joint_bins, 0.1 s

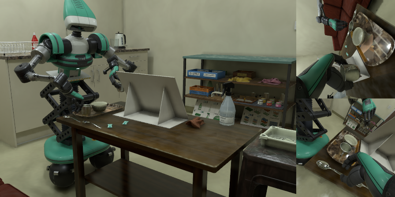R joints 52 56 -33 78 99 -93 -80, 499 -336 681, -15 -1 -99, -2 100 0, 22, tips 15 28 124, 24 65 125, 6 65 126, -10 40 66, -22 39 60. L joints 54 42 -56 133 23 -67 -16, 504 35 775, 65 18 -74, -25 97 1, 50, tips 15 -11 125, 24 -77 125, 6 -76 125, -10 -42 56, -22 -42 51. Torso joints 119. Base. Camera 1784 -1238 1092, -62 75 -22, 77 63 0

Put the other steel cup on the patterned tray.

128 128 128 128 128 128 128 59 128 128 128 128 128 128 128 128 128 128 128 128 128 128 128 131 135 127 125 150 145 106 94 128 128 128 128 128 128 128 128 128 128 128 128 128 128 128 128 128 128 128
